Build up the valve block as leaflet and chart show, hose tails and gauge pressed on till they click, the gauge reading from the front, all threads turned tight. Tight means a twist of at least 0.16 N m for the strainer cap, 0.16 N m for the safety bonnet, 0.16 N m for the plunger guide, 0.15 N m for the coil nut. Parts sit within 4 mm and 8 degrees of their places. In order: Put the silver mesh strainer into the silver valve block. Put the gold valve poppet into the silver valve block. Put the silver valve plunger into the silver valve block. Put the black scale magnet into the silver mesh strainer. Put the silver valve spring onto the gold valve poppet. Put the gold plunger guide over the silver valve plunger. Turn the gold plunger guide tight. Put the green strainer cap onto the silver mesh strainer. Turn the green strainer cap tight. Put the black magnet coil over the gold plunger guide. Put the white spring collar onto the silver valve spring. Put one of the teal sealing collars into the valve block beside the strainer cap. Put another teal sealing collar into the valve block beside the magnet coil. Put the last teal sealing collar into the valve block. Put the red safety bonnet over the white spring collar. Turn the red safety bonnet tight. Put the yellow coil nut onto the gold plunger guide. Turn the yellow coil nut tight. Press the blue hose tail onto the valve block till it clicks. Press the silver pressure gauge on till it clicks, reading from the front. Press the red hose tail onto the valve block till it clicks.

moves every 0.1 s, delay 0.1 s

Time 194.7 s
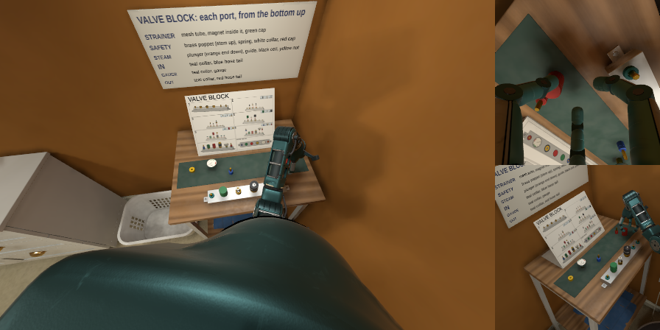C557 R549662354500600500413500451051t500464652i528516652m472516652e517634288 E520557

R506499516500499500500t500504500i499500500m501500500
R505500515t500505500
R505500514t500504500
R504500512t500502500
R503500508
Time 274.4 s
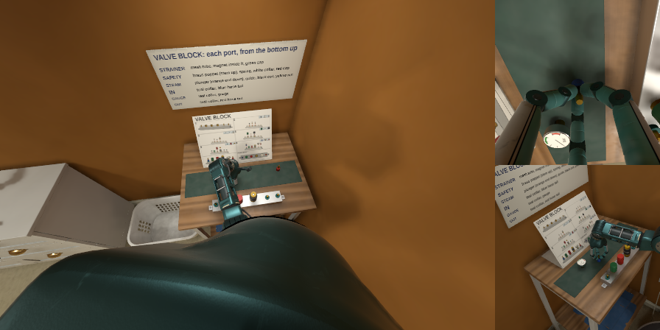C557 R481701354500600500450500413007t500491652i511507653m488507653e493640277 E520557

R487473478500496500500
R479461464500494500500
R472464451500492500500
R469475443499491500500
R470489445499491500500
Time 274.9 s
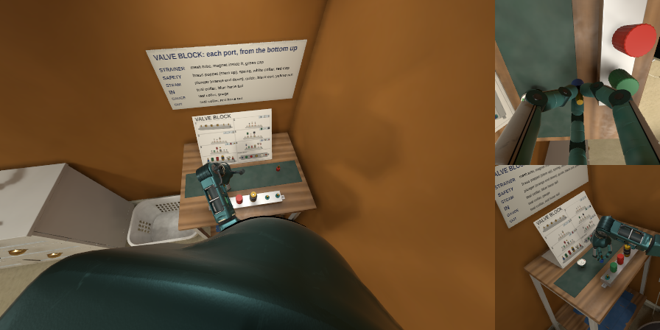C557 R471686338500600501458501409007t500491652i511507653m488507653e493644266 E520557

R475498455499493500500
R483506471499495500500
R491510484
R496508494
hold
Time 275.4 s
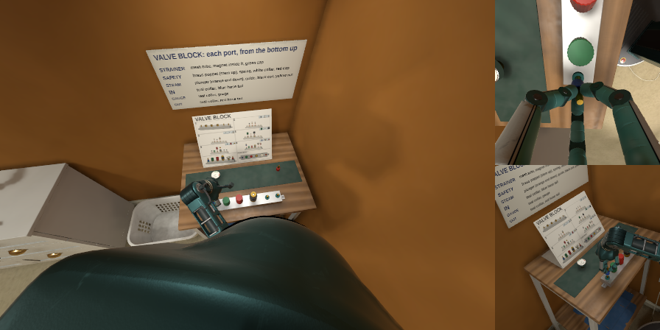C557 R461687321500600500467500406007t500491652i511507653m488507653e495646255 E520557

hold
hold
R501500500499499500500
R501500501498499501500
R501501503496500501500
R501501503495500501500
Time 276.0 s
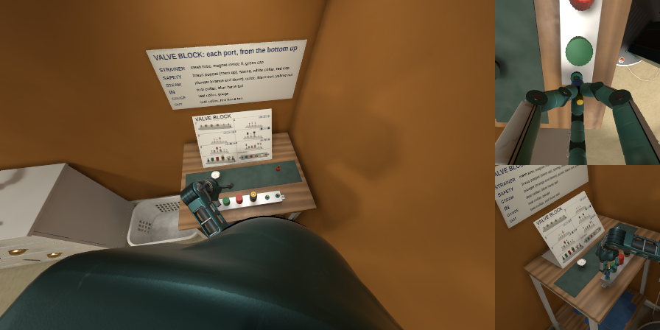C557 R461687321500600499468499405007t500491652i511507653m488507653e495646255 E520557

R502501503495500501500
R501502501
R501502500
R500503500
R500504500
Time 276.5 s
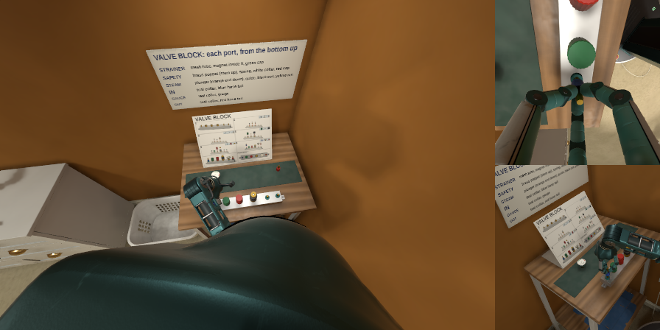C557 R462688322498600492468492406007t500491652i511507653m488507653e494646257 E520557

R500505500
R500505500
R500505500
R501507500
R501506500
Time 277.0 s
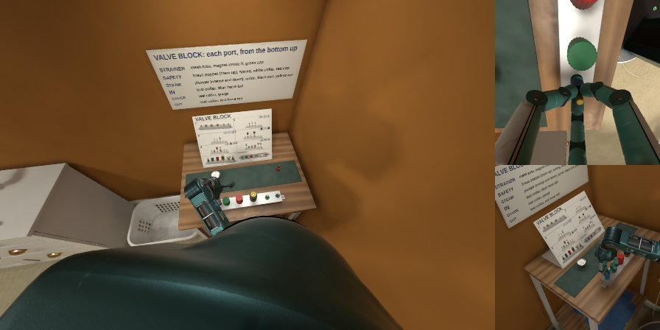C557 R462690322498600492468492406007t500491652i511507653m488507653e495646257 E520557

R501505500
R501505500
R501506500
R501508500
R501510500
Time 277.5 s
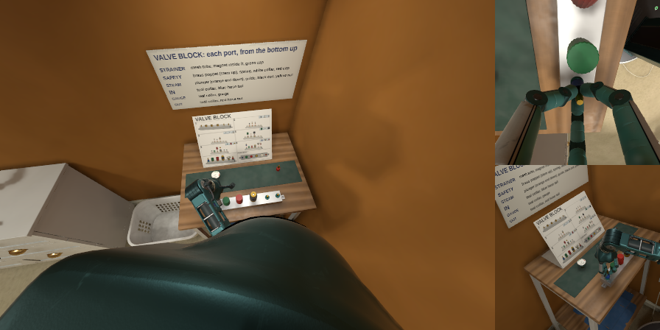C557 R462692322498600493468493406007t500491652i511507653m488507653e495646257 E520557

R501512500
R501515500
R501516501
R500501502
hold
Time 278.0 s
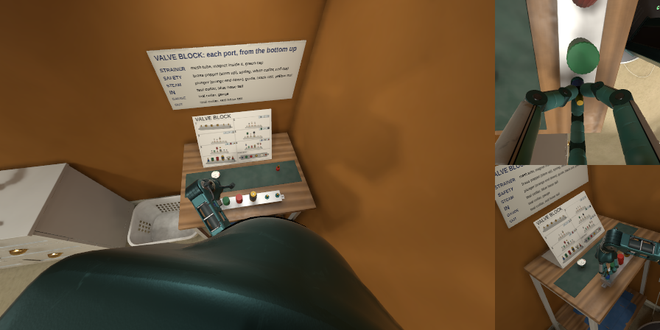C557 R461693323498600494468493406007t500492651i512507653m488507652e494646259 E520557

hold
hold
hold
hold
R501500500
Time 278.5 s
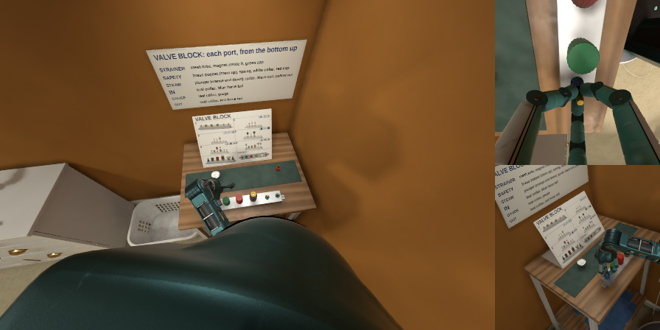C557 R462693322498600492468492406007t500492652i511507653m488507653e495646258 E520557

R501498500500500500500
R501496500
R501494500
hold
Ri491495494
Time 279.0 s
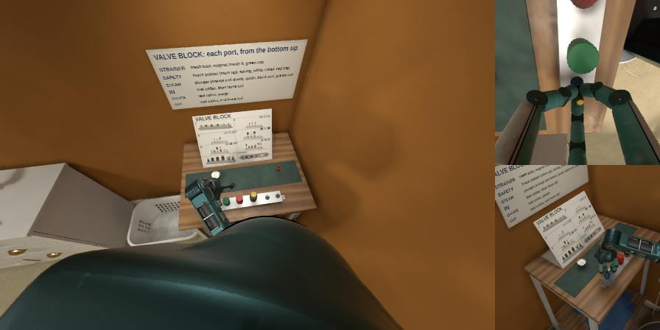C558 R462692321498600492468492406006t500492652i510506653m488507653e495646256 E520557

hold
hold
R500500500t500505497i494496496m508495495
R500503500t500501499i498499499m503498498
R500503499t500499500i501500500m499500500
Rt500498500m499501500
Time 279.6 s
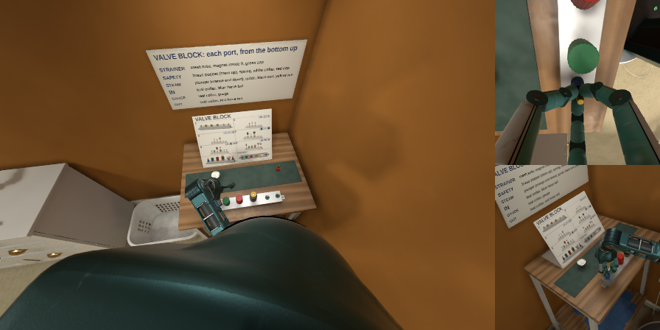C557 R462692322498600493468492406006t500492651i510506652m488507653e495646257 E520557

Rt500497500i502501500m498501500
Rt500497500i502501500m498501500
R500501500t500494500i504503500m496502500
Rt500494501i503502500m498501500
Rm500500499
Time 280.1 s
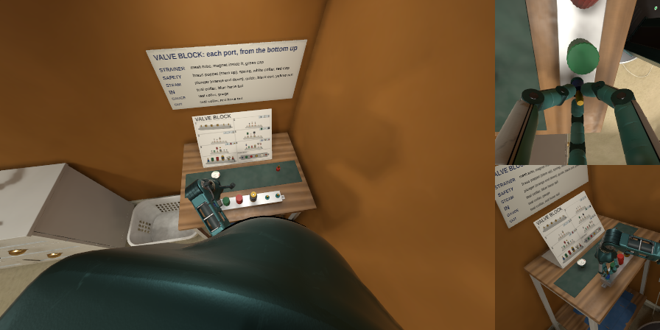C557 R462693322498600492468492406012t500488652i513507652m485509653e495646257 E520557

R500499500
R500493500t500499500m501499500
R500485501t500496500i502501500m498501500
R499477505500502500500t500491500i507504500m493504500
R499474512500505500500t500486500i512507500m489507500
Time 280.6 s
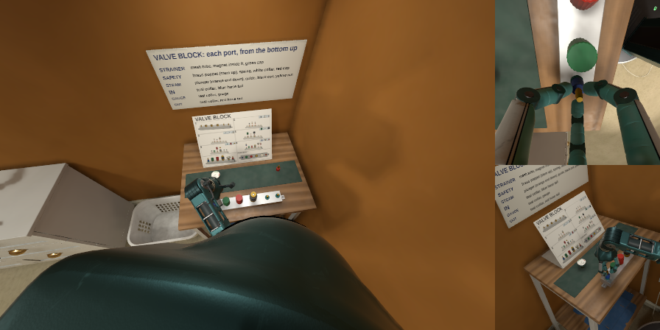C557 R462690322498600492468492406019t500482652i516509652m484509652e495646257 E520557

R496482528501512499500t500484500i515509500m485508500
R494494545502519499500t500487500i512507500m488507500
R492503560503525498500
R492507566503528498500
R493512556503524498500
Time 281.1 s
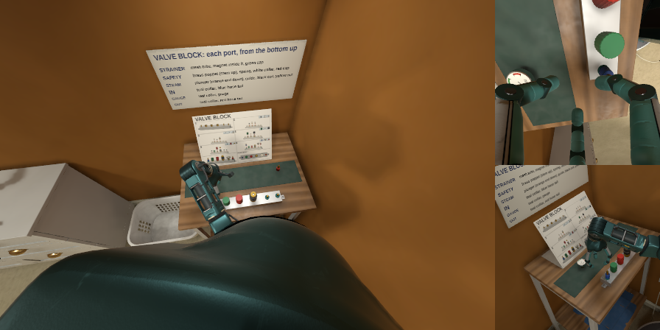C557 R460683339498600495445495417057t500462652i532518652m468518652e486640273 E520557

R494518543503519499500
R495522534503515499500
R497519526502511499500
R498516517502507499500
R499510509501504500500
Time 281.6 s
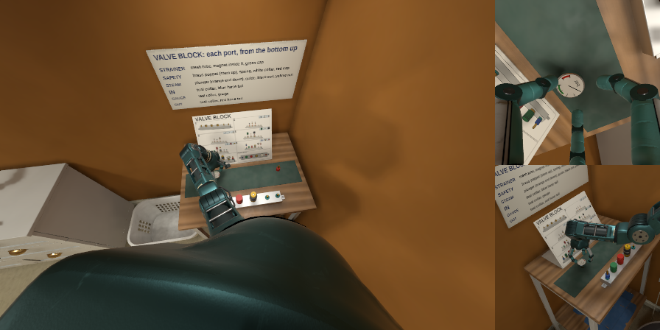C557 R457692362500600499421499439060t500462652i533519652m467519652e475624295 E520557

R499504503501502500500
hold
hold
R500503500
R500506500
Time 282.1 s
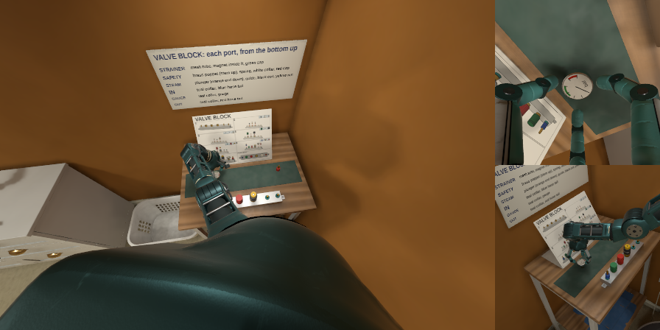C557 R457694364500600500418500442060t500462652i533519652m467519652e474621298 E520557

R500512500
R500516499t500503500i498499500m502499500
R500513499t500505500i496498500m504498500
R500508500500499500500t500505500
Rt500505500i496498500m504498500
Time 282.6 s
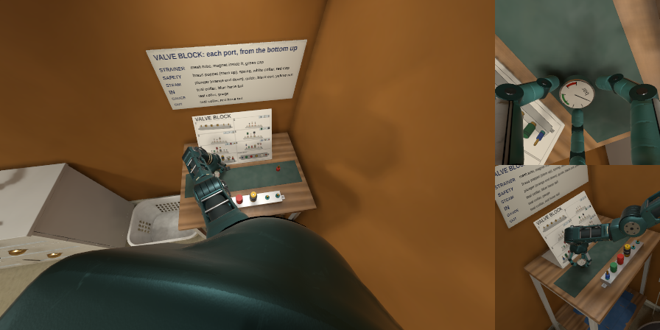C557 R457700363500600500418500442056t500464652i531518652m468518652e473618300 E520557

R500501500500498500500t500505500i496498500m504498500
Rt500505500i496498500m504498500
Rt500499500i496498500m499500500
Rt500502500i499499500m502499500
Rt500516494i483490492m519489492
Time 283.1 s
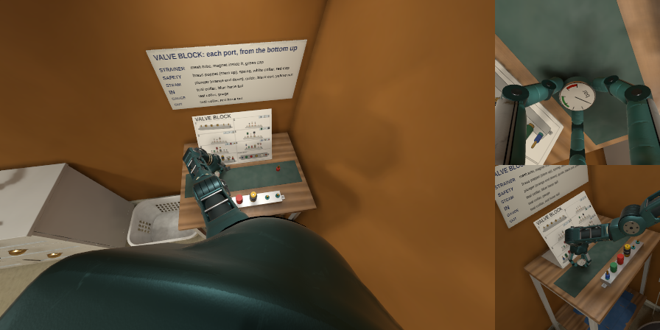C557 R457701364500600500420500440047t500469653i527516653m471517653e472618300 E520557

R500499500t500530486i468481481m535480480
R504495499t500537479i458476469m543475468
R509488497
R516480492i460477471
R522473489
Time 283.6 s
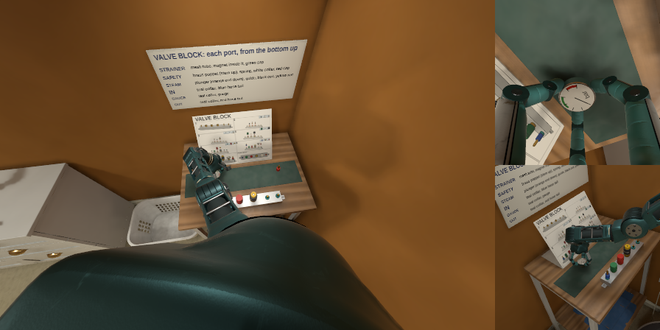C557 R458700363500600500420500440042t500471652i524514651m473515652e475622297 E520557

R526470487
R531468485
R543466480
R555467475
R563477471
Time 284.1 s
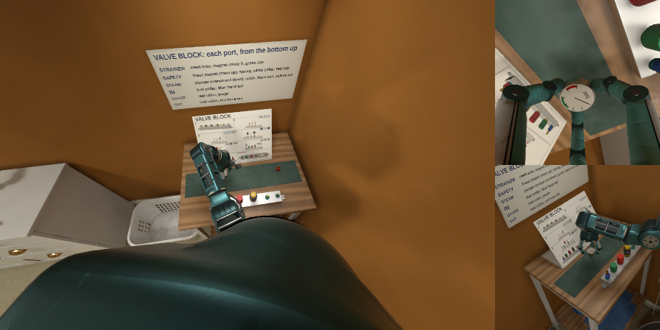C557 R471685357500600500420500440042t500471652i524514651m473515652e486634285 E520557

R566489470
R566498469
R565501470
R564502471
R559506473
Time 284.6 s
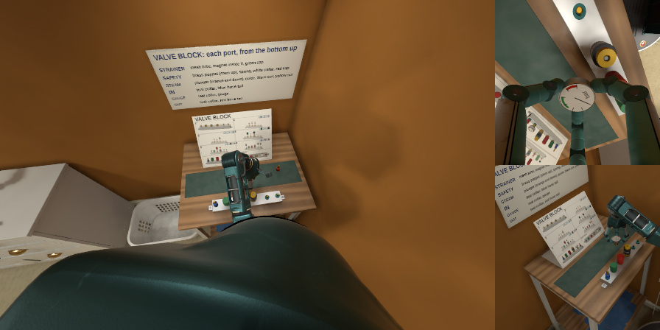C557 R506677340500600500420500440042t500471652i524514651m473515652e501644269 E520557

R545516478
R530524485
R516522492
R505515498
R500508500
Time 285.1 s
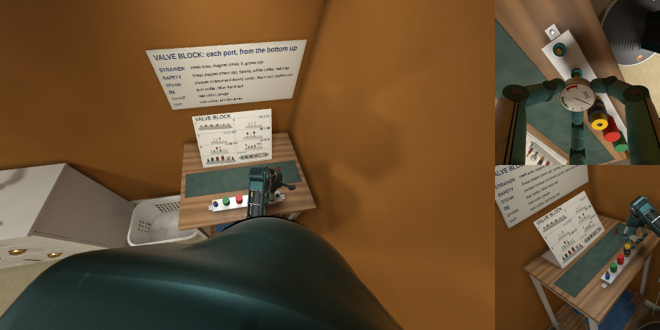C557 R526684330500600500420499440042t500471652i524514651m473515652e506647257 E520557

hold
hold
hold
R501501500500501500500
R501503500500502500500
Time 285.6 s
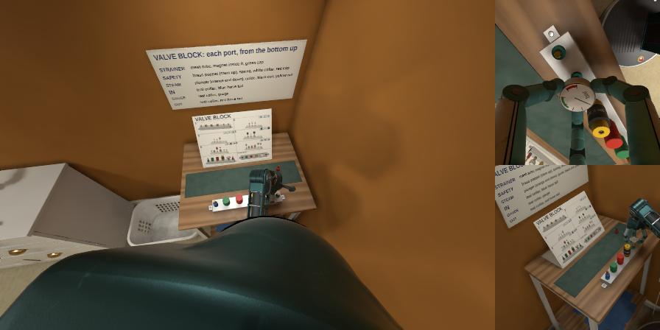C557 R527687330500600500420500440042t500471652i524514651m473515652e506647256 E520557

R501504501
R501505500500501500500
R501505500
R500505500
R500505500
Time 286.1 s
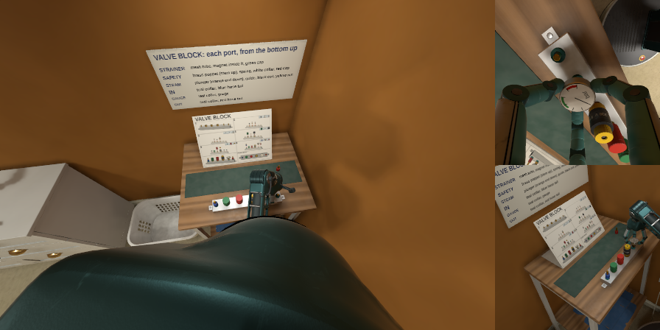C557 R527690330500600500418500442042t500471652i524514651m473515652e506647256 E520557

R500505500
R500505500
R500505500
R500505500i460478471m542474469
R500505500m542474469
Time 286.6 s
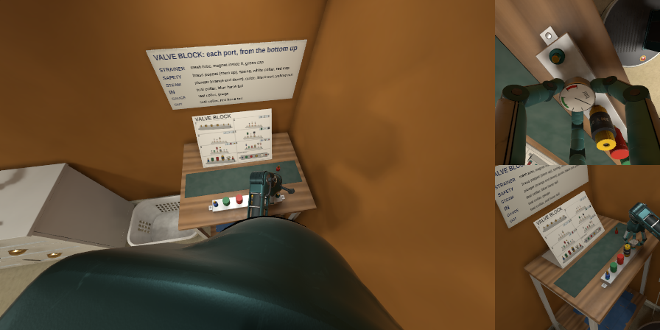C557 R527692330500600500418500442042t500471652i525514651m473515652e506647256 E520557

R500507499m542474469
R500510500m542474469
R500512500i460478471m542474469
R500514499
R500515500
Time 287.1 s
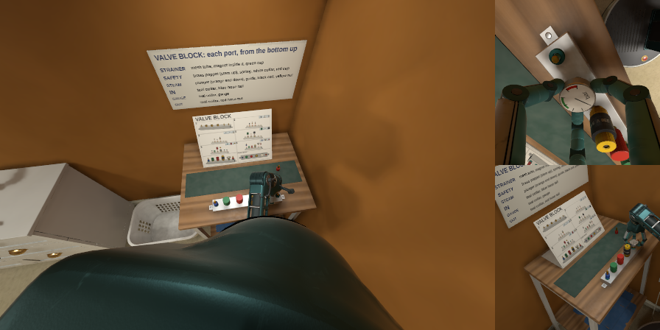C557 R528693331501600501418501442042t500472652i525514651m473515651e506647257 E520557

R500517500m542476470
R501502503500500500500
hold
hold
R501502503
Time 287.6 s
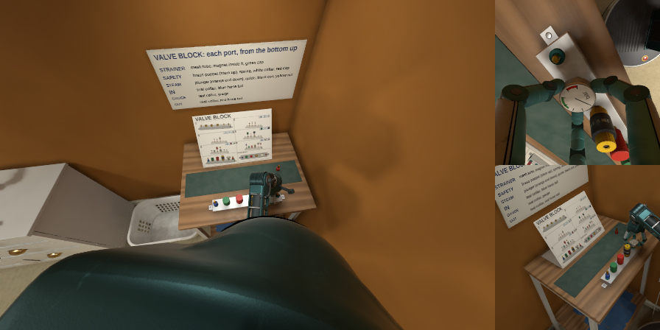C557 R527693330500600501418501442042t500472651i525514651m473515651e506647255 E520557

R501502503500500500500
hold
hold
R501501503
R501499503
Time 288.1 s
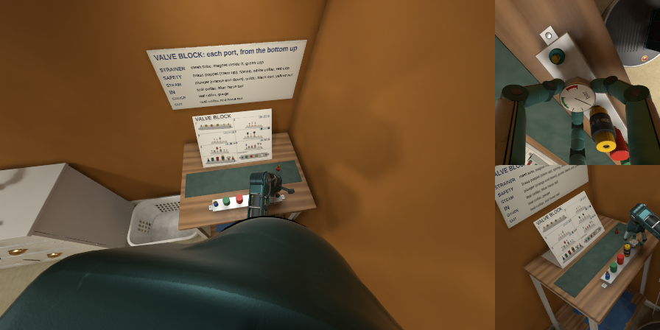C557 R527693331500600501418501442042t500471651i525514651m473515651e506647256 E520557

R501497503
R501495503
hold
R501495503
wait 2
R501499503t500524489i471483484m530483484
R501502503t500506498i492496498m508495498
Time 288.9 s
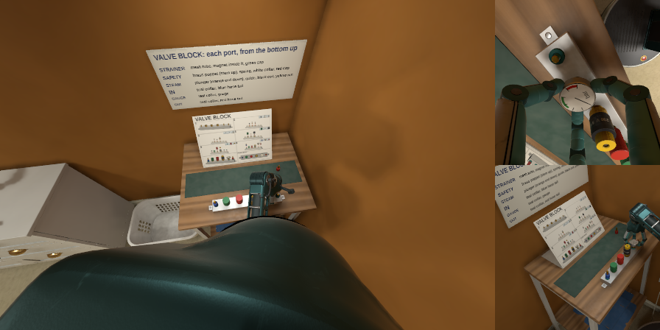C557 R527692330500600500418500442042t500471651i525514651m473515651e506647255 E520557

Rt500499500i500500501m500500501
Rt500499500i501500500m499500500
Rt500499500i501501500m499501500
Rt500498500i501500499m499501499
Rt500496500i501501499m498501499
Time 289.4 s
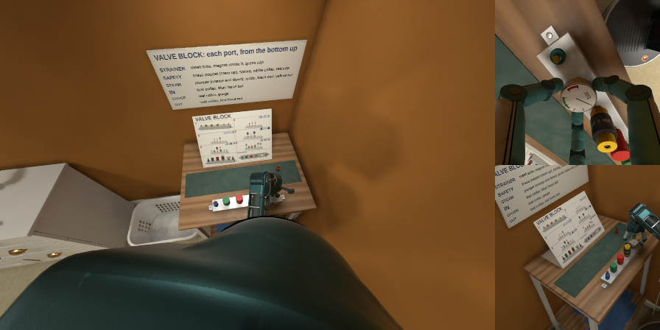C557 R527693331500600501418501442047t500469652i528516652m471517652e506647256 E520557

R500500500
hold
R500499500
R500494500
R500487501t500501501i499500501m501500501
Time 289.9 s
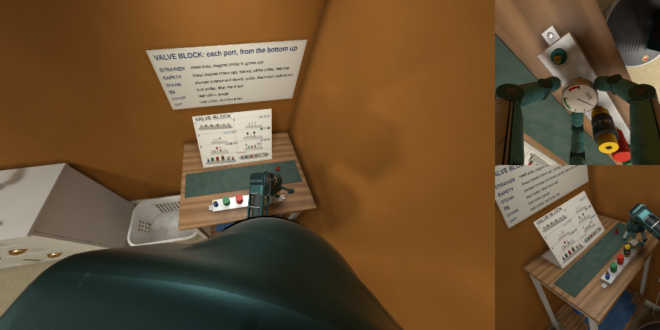C557 R527693331500600501418501442053t500465652i530517651m469518651e506647255 E520557

R501478503t500507501i494497501m505497501
R503473507t500511501i501501501m509495501
R508479520500501500500t500512500m510494500
R514490535t500506500m510494500
R521497550499502500500t500506500m505497500
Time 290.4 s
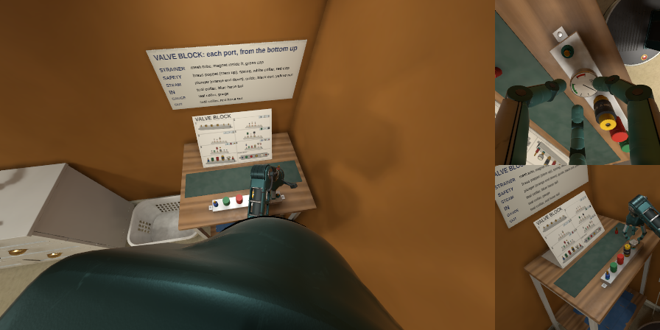C557 R529683335501600502418501442040t500476653i529517653m476514653e507646261 E520557

R525500559500502500500m504497500
R526502562500502500500t500505498i493496498m505497498
R525505560501502500500t500515492i477487491m519489489
R521512552501502500500t500499500i496498500m501500500
R517520542i498499502
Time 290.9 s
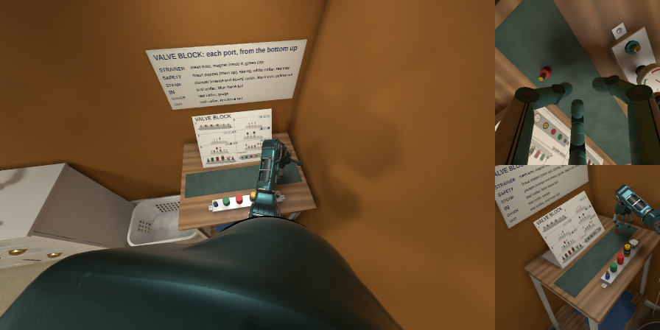C557 R541683363500600500416500445020t500486650i523513650m488507650e513634289 E520557

R512521530501501499500t500492504i503502504
R508516518
R503510508i496498501
Ri496498500
R500501500t500504499i495497498m505497498
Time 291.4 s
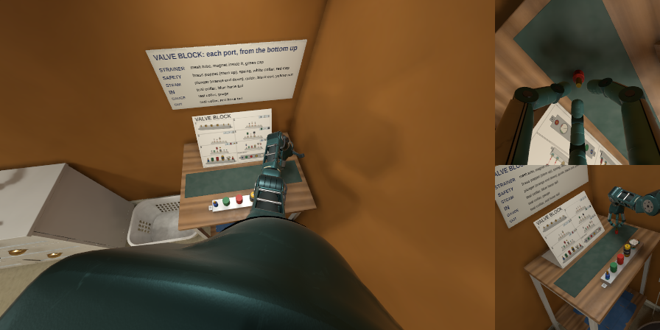C557 R547691377500600500416500446024t500481652i521512652m484509652e518621304 E520557

Rt500500501i497499499m500500501
Rt500499500i499499500
R500501500
R500503500
R499507499
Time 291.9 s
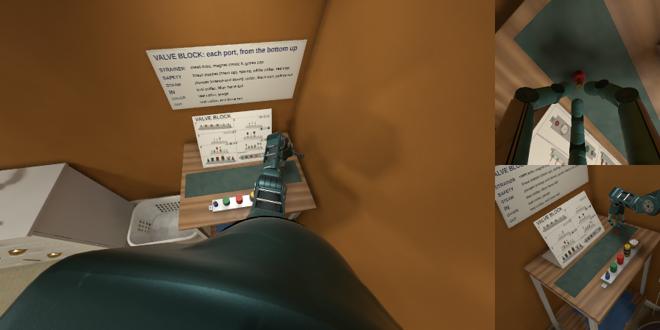C557 R547692377501600501416501447020t500481652i516509652m485509653e518621304 E520557

R499513499
R499517499
R500518500m501499499
R500515500t500504500i496498500m505497499
R501509500
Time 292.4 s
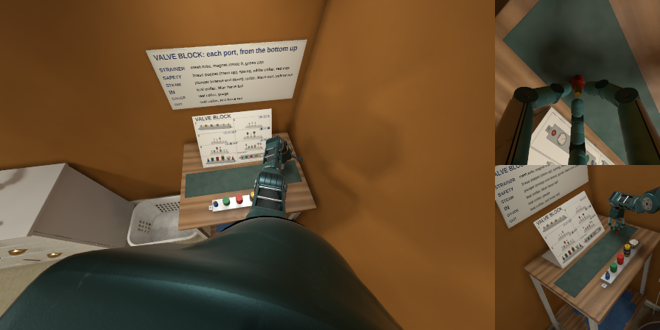C557 R547699377501600501416501446020t500481652i516509652m485509653e518618306 E520557

Rt500505500i496498500m504498500
R500500500t500505500i496498500m504498500
Rt500504500i496498500m504498500
Rt500505500i496498500m504498500
Rt500501499i497499498m502499498
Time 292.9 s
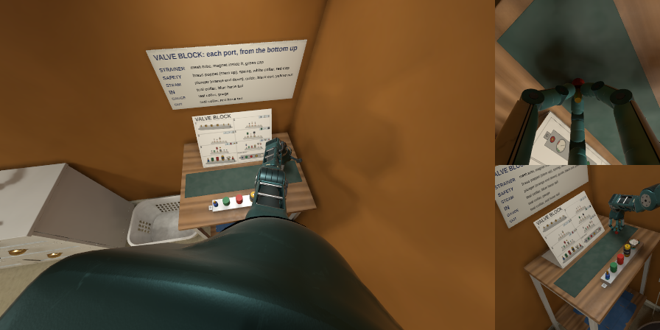C557 R547701377501600501416501447009t500488653i512507653m490506653e519617308 E520557

R500501500t500504498i493496496m507496496
Rt500507495i489494493m511494493
Rt500507496i490494494m510494494
hold
R500496497
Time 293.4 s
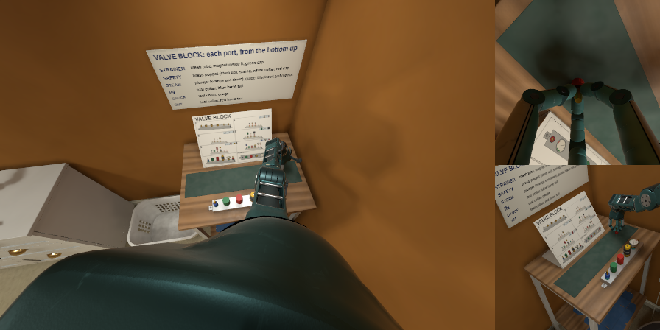C557 R547701377501600501416501446007t500489652i512507653m490506653e519616308 E520557

R500489493500501500500
R499483485
R497477477500502500500
R496475471500502500500
R495475470500502500500
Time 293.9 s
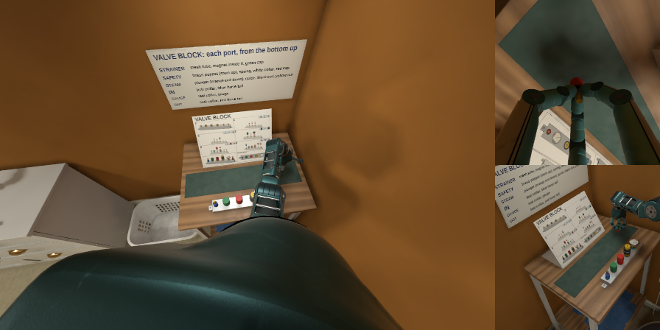C557 R546696372501600501415501447006t500489651i511506652m491505652e516627297 E520557

R495479460500503500500
R493484444499504500500
R492491434499505500500
R491497435499505501500
R493503449499504501500
